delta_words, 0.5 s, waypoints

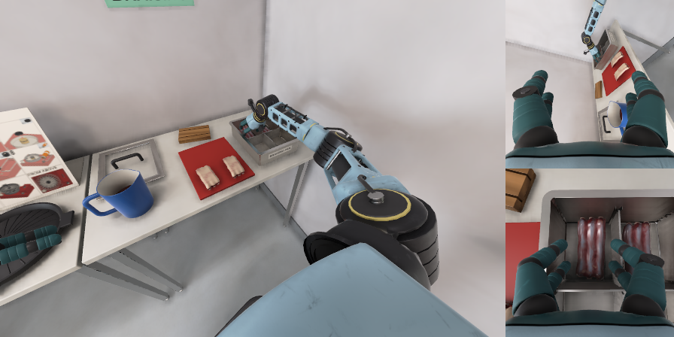R -14 462 716, -32 79 53, 86 0 51, 59, tips 19 -38 131, 19 37 131, -19 38 131, -19 -38 131. L -319 194 124, 56 22 80, 12 93 -34, 112, tips 19 66 131, 19 -66 131, -19 -66 131, -19 66 131. Base. Camera 535, 0 72 69, 100 0 0

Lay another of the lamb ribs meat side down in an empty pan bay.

R left 8 up 85 near 22 tipaway 0 open 7t500497500i500504500m500503500r500496500 L right 0r500500499
